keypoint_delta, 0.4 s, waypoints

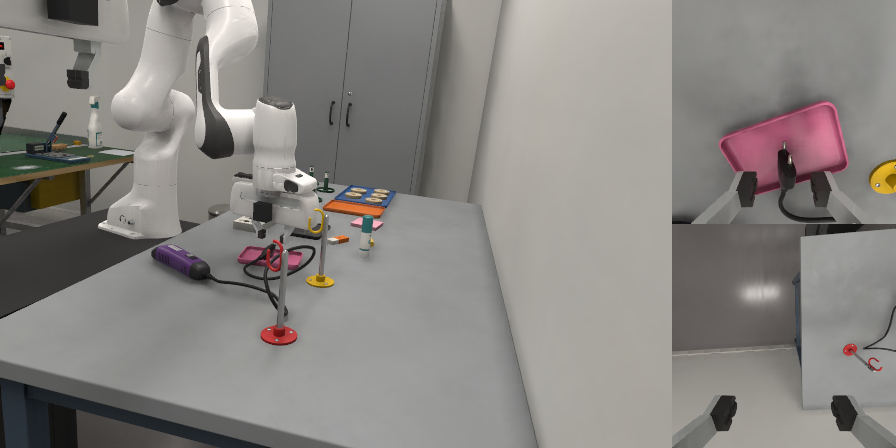R -267 12 463, 0 100 0, 30 0 95, 80. L -106 313 1021, 3 100 6, 91 -1 -41, 45. Camera 369, 3 26 97, 100 -10 0

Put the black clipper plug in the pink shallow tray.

R500500500 L483447516500500500500499500
